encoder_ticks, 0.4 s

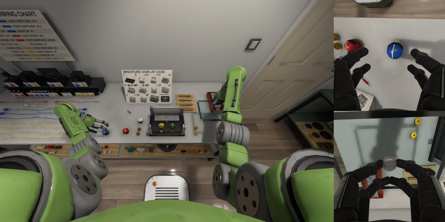R joints 17 12 64 34 56 -142 -52, 568 -345 223, 0 0 -100, 0 100 0, 20, tips 18 -17 145, 18 19 146, -18 5 141, -18 -4 141. L joints 44 30 11 54 142 139 -3, 466 481 81, 1 -34 -94, -1 94 -34, 81, tips 18 48 146, 18 -48 147, -18 -48 146, -18 48 147. Torso joints 789. Base. Head 0 55. Camera 107 1 825, 57 0 -82, 0 -100 0
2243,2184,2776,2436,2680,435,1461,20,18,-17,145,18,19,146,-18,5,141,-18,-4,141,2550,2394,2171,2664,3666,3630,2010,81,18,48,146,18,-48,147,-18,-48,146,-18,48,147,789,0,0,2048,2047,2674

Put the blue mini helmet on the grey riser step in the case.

2242,2188,2791,2425,2691,420,1473,5,18,17,124,19,-31,109,-18,-28,116,-18,28,116,2544,2412,2129,2651,3702,3572,2035,57,18,36,146,18,-35,147,-18,-35,146,-18,35,147,782,0,0,2048,2046,2674
